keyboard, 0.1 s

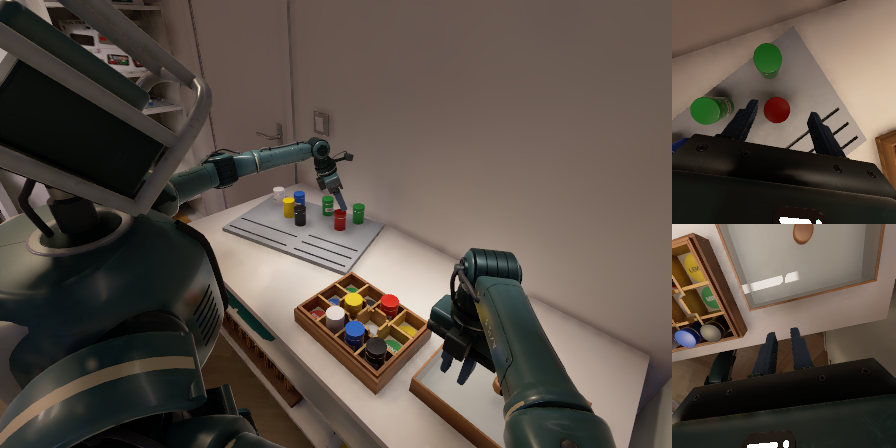R 207 488 332, 0 100 0, 70 0 -72, 20. L 27 533 994, 37 93 7, 21 -1 -98, 70. Base. Camera 1500, 1 53 85, 100 -2 0

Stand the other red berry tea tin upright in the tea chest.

L> f2 w1
